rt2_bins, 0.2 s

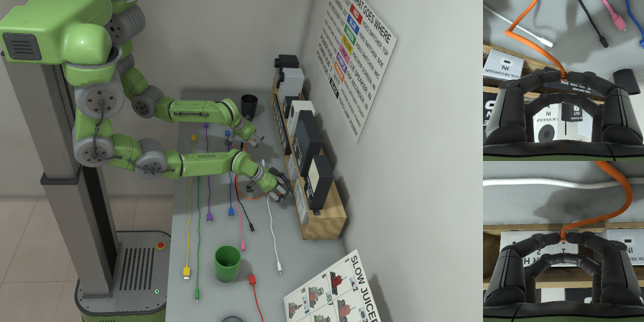R 664 -87 48, 80 0 -60, 0 100 0, 6, tips 18 -11 131, 18 11 131, -18 5 132, -18 -5 132. L 555 133 122, 53 36 -76, -56 83 0, 6, tips 19 11 130, 18 -11 130, -18 -6 129, -18 6 129. Base. Camera 320 -1017 1070, 12 73 -68, 99 -8 9

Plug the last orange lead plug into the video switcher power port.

0 133 128 128 128 128 128 255 128 128 128 128 128 128 128 128 128 128 128 128 128 128 128 128 128 128 255 128 128 128 128 128 128 128 128 128 128 128 128 128 128 128
